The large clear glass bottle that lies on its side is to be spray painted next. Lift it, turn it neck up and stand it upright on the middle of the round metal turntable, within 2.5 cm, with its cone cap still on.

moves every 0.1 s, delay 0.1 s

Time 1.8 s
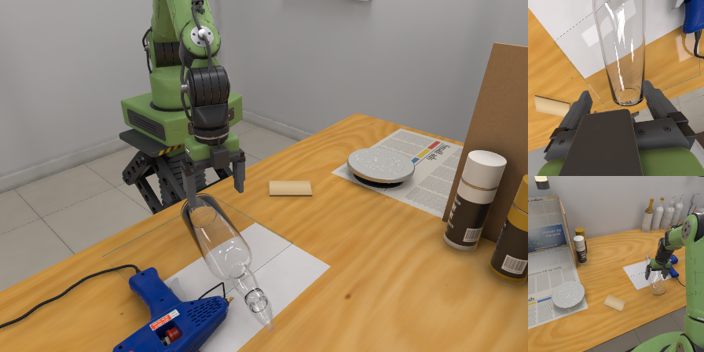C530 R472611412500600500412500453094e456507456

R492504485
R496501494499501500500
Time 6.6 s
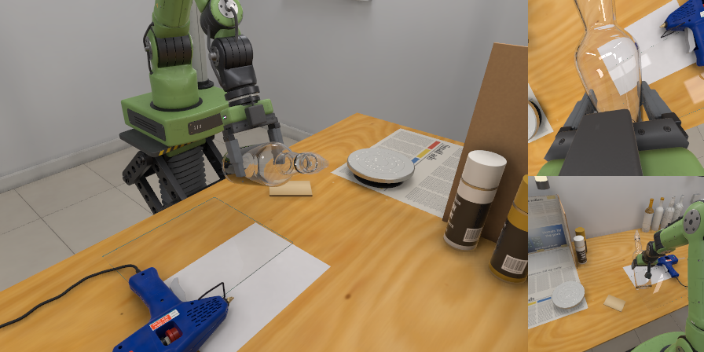C530 R502594421528587458414503449083e460491476

R543483531487497491500
R543484532487497491500
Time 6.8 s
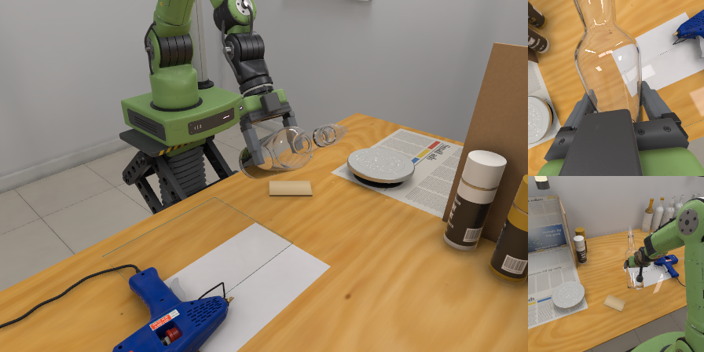C530 R514590429536578449415504447083e464490481

R543485532487498491500
R542487532487498491500
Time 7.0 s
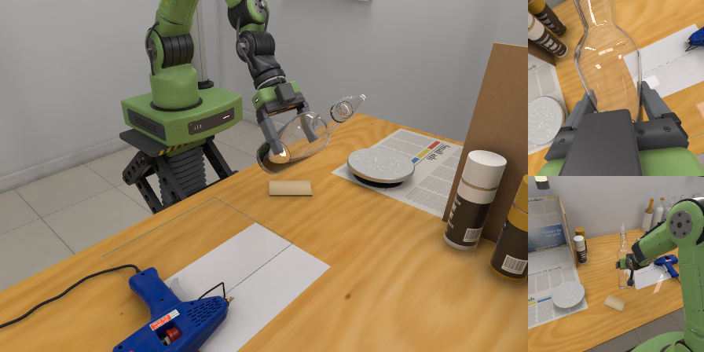C530 R523587436542570442416505445083e470490486

R542488532486497491500
R543488533486497491500
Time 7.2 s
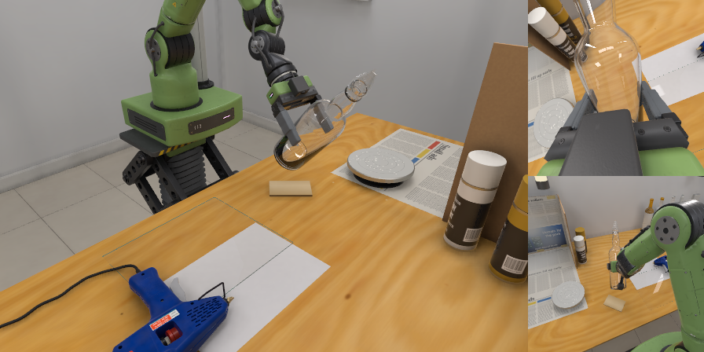C530 R533585443548561436418504443083e478492491

R543489533486498491500
R543490532486498491500
